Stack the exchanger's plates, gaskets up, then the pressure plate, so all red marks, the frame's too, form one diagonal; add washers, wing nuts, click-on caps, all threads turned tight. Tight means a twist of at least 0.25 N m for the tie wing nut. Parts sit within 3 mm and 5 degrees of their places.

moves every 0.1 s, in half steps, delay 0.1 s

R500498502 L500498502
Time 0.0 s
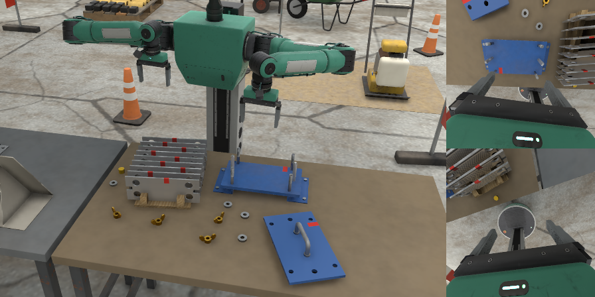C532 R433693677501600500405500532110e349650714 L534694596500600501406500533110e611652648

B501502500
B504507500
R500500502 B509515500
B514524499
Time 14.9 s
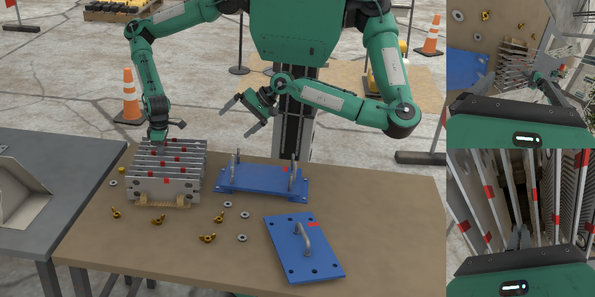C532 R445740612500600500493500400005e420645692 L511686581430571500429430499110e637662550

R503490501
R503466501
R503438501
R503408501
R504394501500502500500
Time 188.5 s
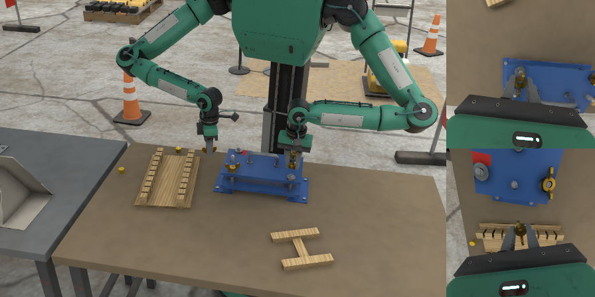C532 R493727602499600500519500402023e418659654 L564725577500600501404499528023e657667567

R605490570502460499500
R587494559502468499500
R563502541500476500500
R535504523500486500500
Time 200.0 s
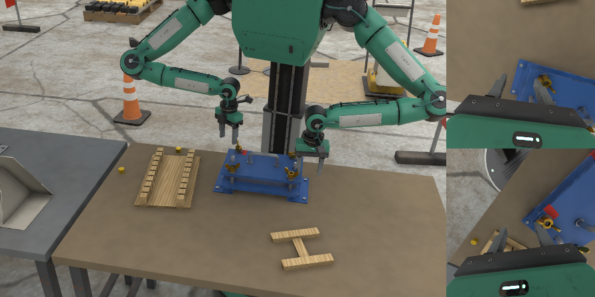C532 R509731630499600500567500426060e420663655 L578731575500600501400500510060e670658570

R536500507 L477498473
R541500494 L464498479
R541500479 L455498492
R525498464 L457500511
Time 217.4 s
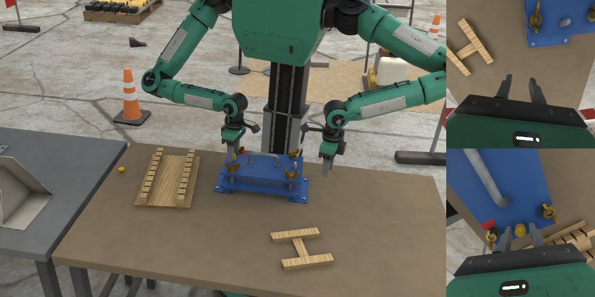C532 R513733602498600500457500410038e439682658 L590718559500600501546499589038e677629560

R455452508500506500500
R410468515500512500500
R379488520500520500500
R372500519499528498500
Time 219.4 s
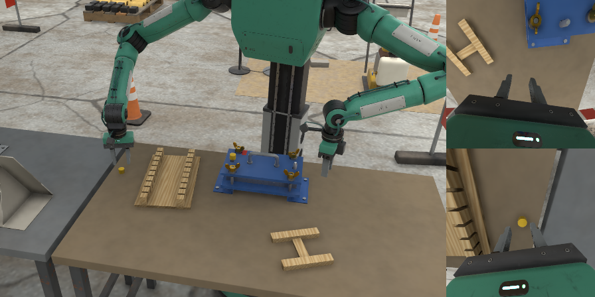C532 R404752617500600501400500490042e411653699 L589718560501600501546499589038e677629560

R501504502
hold
hold
hold
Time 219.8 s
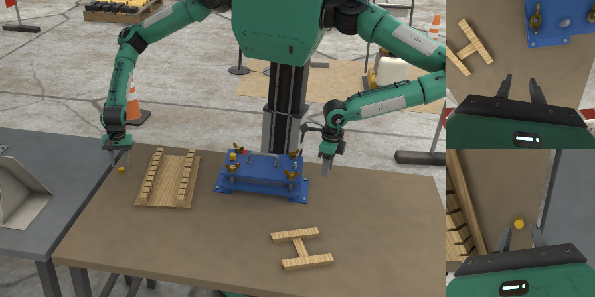C532 R403753617499600501400499492042e411654699 L590718560501600501546499589038e677629560

R504502498 L514492496
R504508498 L534484487
R505522497 L563484473498498501500
R506534499 L584492461
R504530500 L577506467
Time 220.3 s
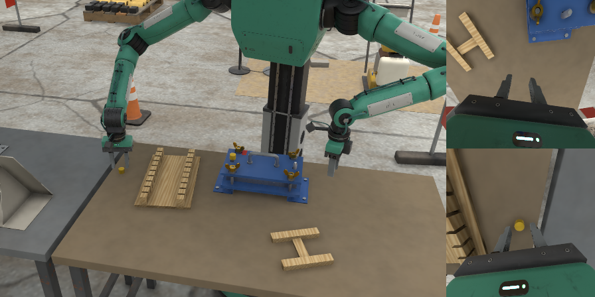C532 R403756616499600501400499492042e412656697 L596716556500600501545499589038e682625564

R503516501500500500460 L553516476
R500506500500500500460 L524512489
R498502501500500500460 L507504497
R499500503500500500478 L499500503500500500500
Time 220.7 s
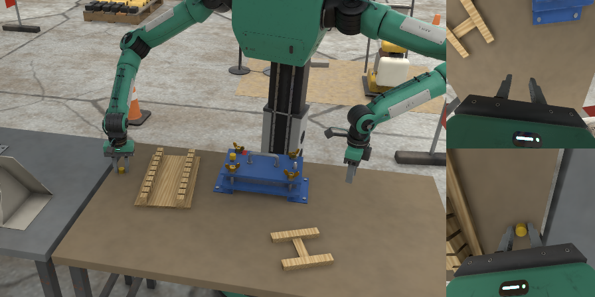C532 R404760616499600501400499492022e413659696 L608718551500600500545500589038e688620570

hold
hold
R501498502
R501492502
R501482502
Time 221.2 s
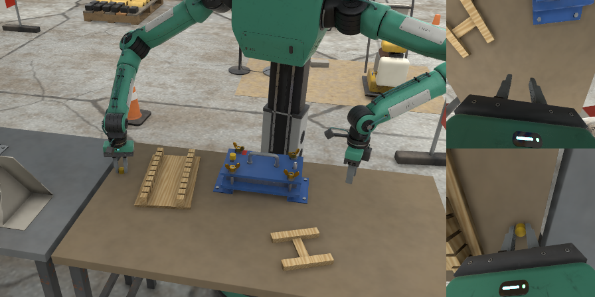C532 R404760616499600501400500492022e413658696 L607719551500600500545500589038e688620570

R505454502
R520430500
R558428493
R597444486
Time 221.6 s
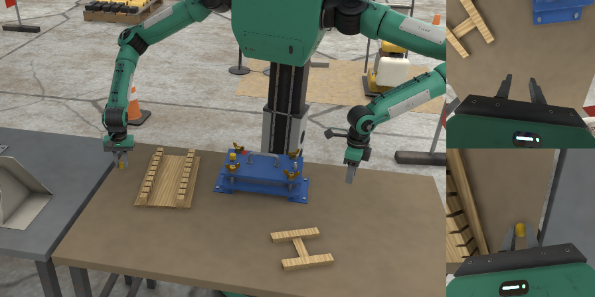C532 R405752616499600501400499492022e411654699 L607718551500600500545500589038e688620570

R618456483
R622460483
R625462484
R625464484
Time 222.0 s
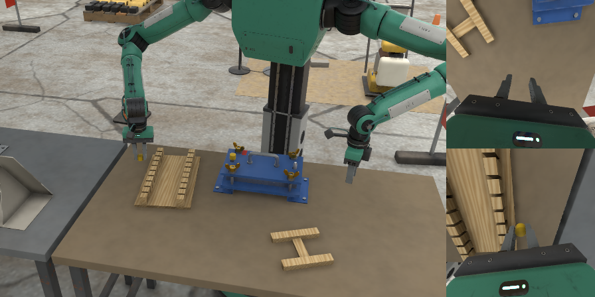C532 R428742612499600501400499492022e411655698 L607719551500600500545500589038e688620570

R622464483
R622466483e521540455
R622466483
R622466483
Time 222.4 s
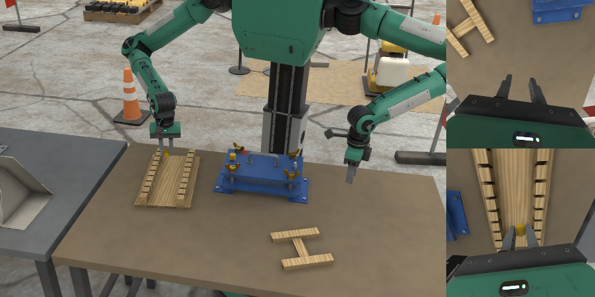C532 R453734609499600501400499492022e415663691 L607718551500600500545500589038e688620570

R625466484
R622468483
R623470485
R625470484
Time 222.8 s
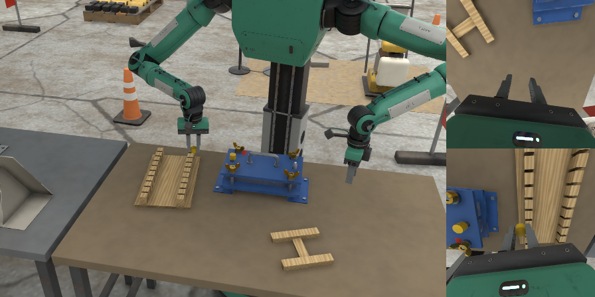C532 R483727604499600500400499492022e428677675 L607719551500600500545500589038e688620570

R625470484
R624472482
R624474482e579530413
R625476484499500498500e558500392
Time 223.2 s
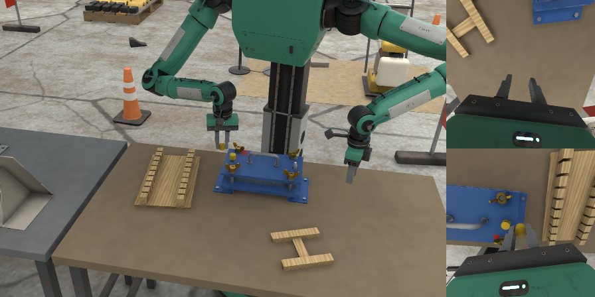C532 R506721601499600500400499492022e440685663 L608719551500600500545500589038e688620570

R625476484e543474370
R625480484e546458360
R623484485e561456370
R626488486e580460386
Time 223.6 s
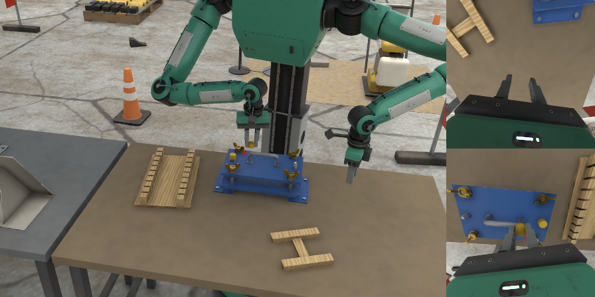C532 R532717597498600500400498492022e452682638 L608719551500600501545500589038e688620570

R626496486e595474410
R621504486e604490439
R604522487e595504467
R582536491
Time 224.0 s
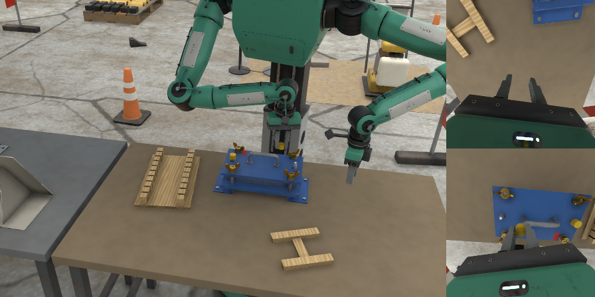C532 R558716593498600500400498492022e471677618 L608719551500600501545500589038e688620570

R544536495
R515524500
hold
hold
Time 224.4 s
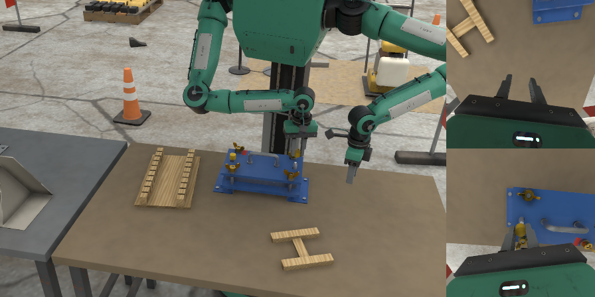C532 R570723591499600500400499492022e482678617 L608719551500600500545500589038e688620570

hold
hold
R499508503
R498520501
